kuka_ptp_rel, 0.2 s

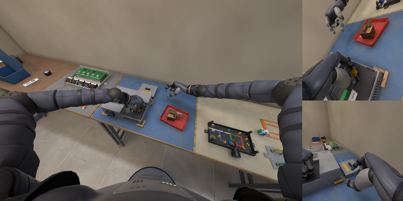R joints 93 34 -134 78 53 29 80, 618 -70 135, -7 71 -70, 83 43 36, 16, tips 15 25 125, 15 69 126, 7 43 74, -10 40 66, -21 39 60. L joints 76 49 -99 109 63 -38 18, 499 114 78, 0 0 -100, -62 78 0, 16, tips 19 -32 124, 23 -64 126, 6 -61 124, -10 -40 60, -21 -40 55. Torso joints 774. Base. Head 4 50. Camera 127 6 631, 64 5 -77, 7 -100 0

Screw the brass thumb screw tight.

R: PTP_REL {A1 0.12, A2 0.01, A3 -0.01, A4 0.11, A5 0.01, A6 -0.09, A7 0.03}
R: GRIP(16.0)
L: PTP_REL {A1 2.43, A2 -1.21, A3 -1.87, A4 -5.08, A5 21.14, A6 1.36, A7 -29.11}
L: GRIP(0.3)
L: SET_thumb({thumb_x -1.8, thumb_y 0.3, thumb_z -0.2})
L: SET_ring({ring_x 0.0, ring_y -1.0, ring_z -1.0})
L: SET_little({little_x -0.5, little_y 0.2, little_z -1.5})
